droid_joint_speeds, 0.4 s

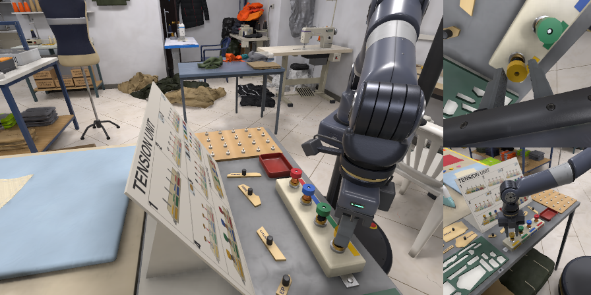R joints -13 61 44 0 75 90, 663 143 77, -1 0 -100, -97 -22 1, 33. Torso joints 520. Base. Camera 1023 185 419, -64 -58 -50, -66 75 -2

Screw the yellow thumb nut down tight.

[0.00, 0.00, 0.01, -0.01, -0.02, -2.06, 0.70, 0.000, 0.000, 0.000, 0.000]
